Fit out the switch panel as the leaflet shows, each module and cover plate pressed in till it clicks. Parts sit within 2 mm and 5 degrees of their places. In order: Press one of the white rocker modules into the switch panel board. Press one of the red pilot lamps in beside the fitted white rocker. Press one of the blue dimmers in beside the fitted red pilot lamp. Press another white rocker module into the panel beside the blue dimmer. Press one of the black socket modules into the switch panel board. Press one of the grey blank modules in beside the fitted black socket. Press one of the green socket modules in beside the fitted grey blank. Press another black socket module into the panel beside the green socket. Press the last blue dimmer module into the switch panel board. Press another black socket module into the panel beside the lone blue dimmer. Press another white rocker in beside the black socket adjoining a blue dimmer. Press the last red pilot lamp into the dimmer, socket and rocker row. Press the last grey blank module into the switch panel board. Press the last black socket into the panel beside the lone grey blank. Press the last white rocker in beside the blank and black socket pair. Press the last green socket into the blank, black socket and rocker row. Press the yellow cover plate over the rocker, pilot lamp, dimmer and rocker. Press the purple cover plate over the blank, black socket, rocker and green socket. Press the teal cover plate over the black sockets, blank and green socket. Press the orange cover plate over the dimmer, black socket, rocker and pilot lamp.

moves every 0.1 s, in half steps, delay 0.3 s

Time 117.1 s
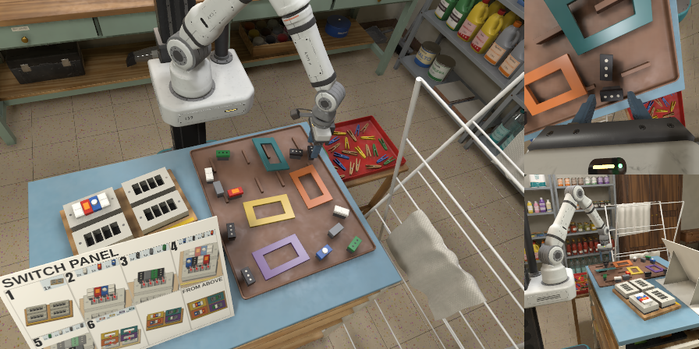C554 R564721437500600500491500600058e509594469

hold
hold
R500498500500498500477
hold
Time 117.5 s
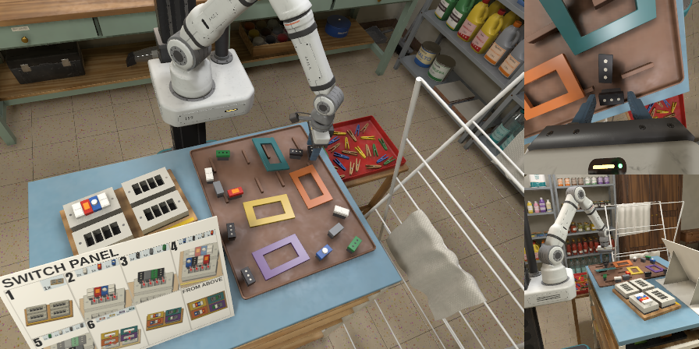C554 R564723437500600501491499600058e510595468

hold
R500500500
hold
hold
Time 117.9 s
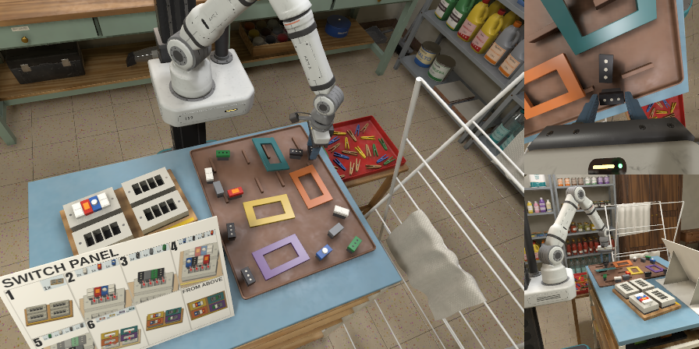C554 R564723437500600501491499600045e510595468

R500488500
R499468498
R490444495
R479424491500498500500
R460418487500496500500
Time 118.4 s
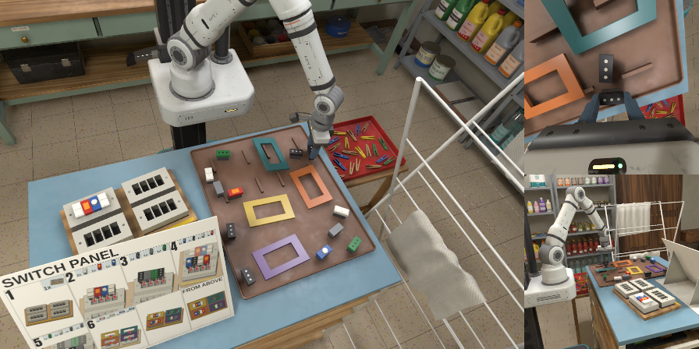C554 R564723437500600501491499600043e510595469

R439424479500494500500
R420440469500492500500
R406460465498492501500
R399478463498492501500
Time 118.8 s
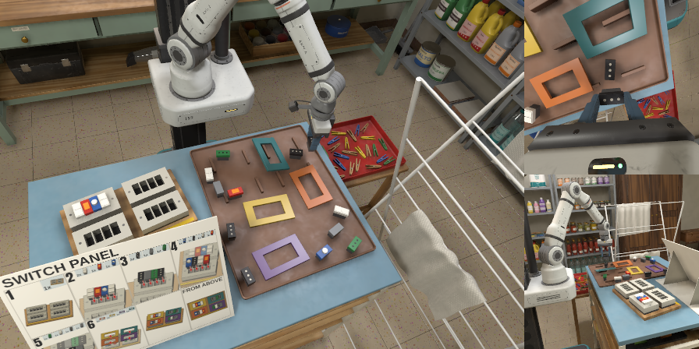C554 R560708436501600500489500599043e500588473

R398492461500490503500
R398500461500490503500
R398502461500490503500
R396500463500490500500
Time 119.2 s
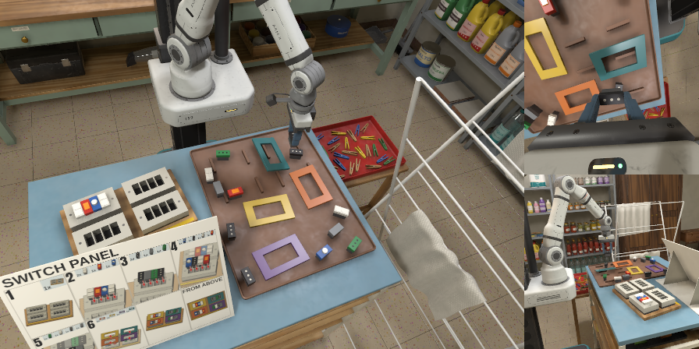C554 R541699429501600500483500599043e485581475

R395502461500490500500
R395502461498490501500
R397502460500490503500
R397500460500490503500
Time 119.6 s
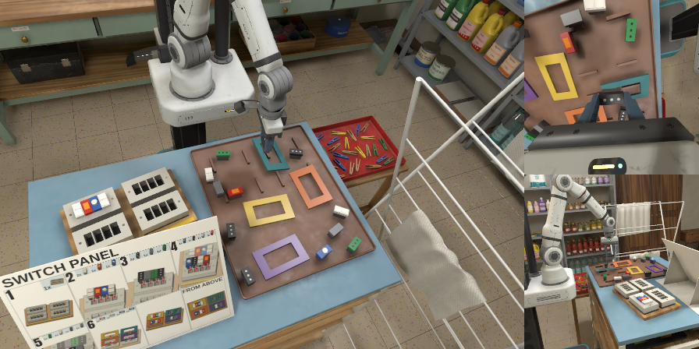C554 R520698421501600501476500597043e475579476

R397502460498490501500
R397502460498490501500
R397502460500488503500
R397502460500488503500
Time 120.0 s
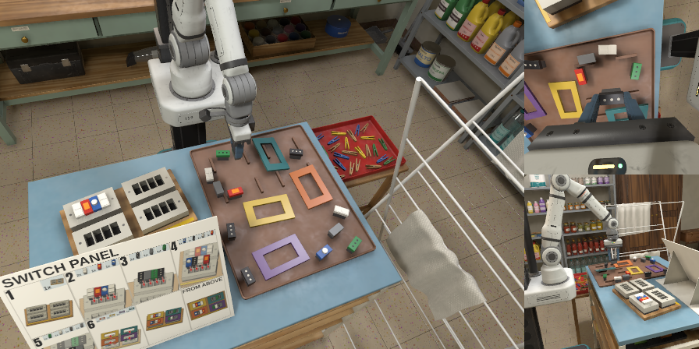C554 R497699412501600501469499595043e468578475

R397502460498490501500
R395500458498490501500
R395500458500490503500
R395502458500490503500
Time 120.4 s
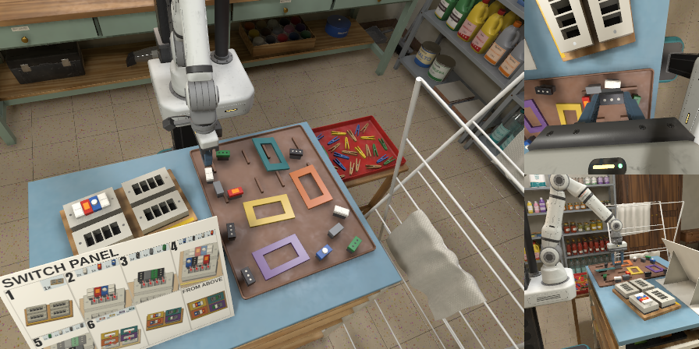C554 R476699404501600501461499592043e462578472

R395504458500490503500
R398506461498490501500
R405508463498492501500
R420514469501492502500
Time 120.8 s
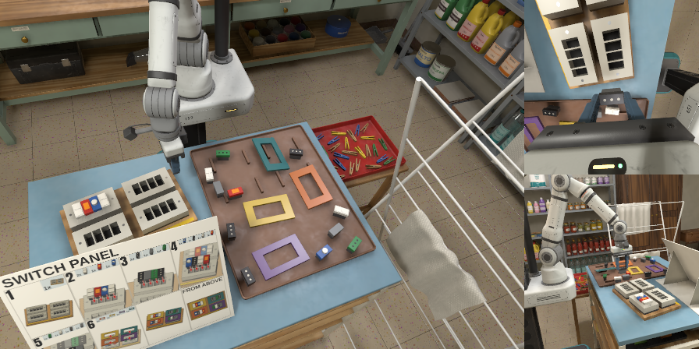C554 R454699396500600501455500589043e456580467

R442520476501494502500
R467522486
R486518493
R497514500
